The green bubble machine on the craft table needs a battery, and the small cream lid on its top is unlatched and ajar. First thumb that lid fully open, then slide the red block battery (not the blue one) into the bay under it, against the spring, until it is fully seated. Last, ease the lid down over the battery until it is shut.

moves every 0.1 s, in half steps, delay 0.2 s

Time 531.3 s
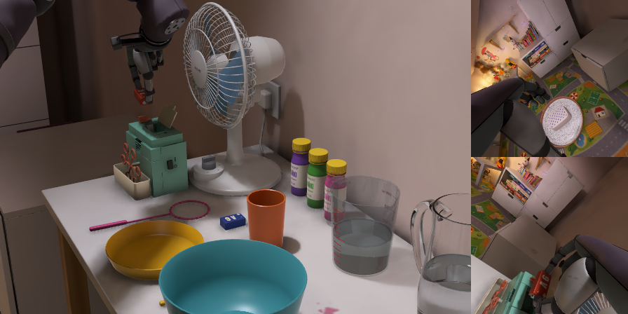C523 R451618618496598521454479587027t515510640i516565640m507538565r491536558l477535552e425542508 L303588539500600500546500411114t515524637i521391641m504391641r487390636l472389618e342513430

R510564507503496500500
R504554502
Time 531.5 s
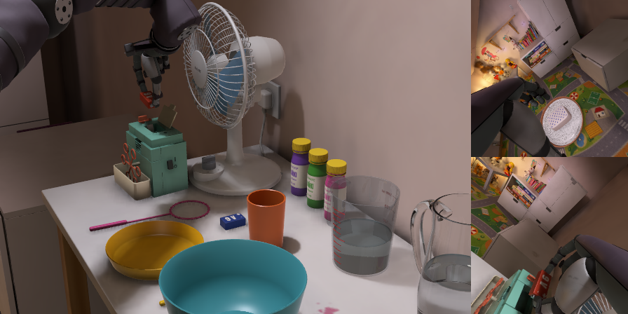C523 R453624621494597523449478583027t515510640i516565640m507538565r491536558l477535552e429554512 L303588539500600500546500411114t515524637i521391641m504391641r487390636l472389618e342513430

R502534499t501510499
hold
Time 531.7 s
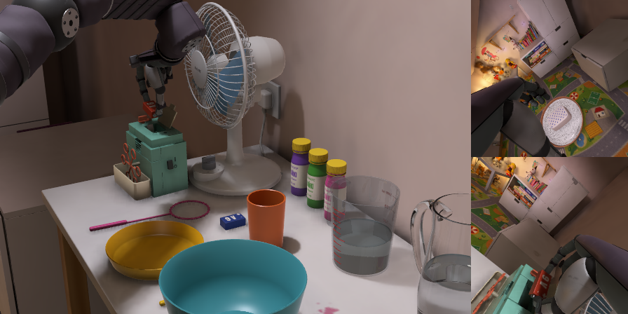C523 R454629622494597523449477583027t515510640i516565640m507538565r491536558l477535552e430557513 L303588539500600500546500411114t515524637i521391641m504391641r487390636l472389618e342513430

hold
hold
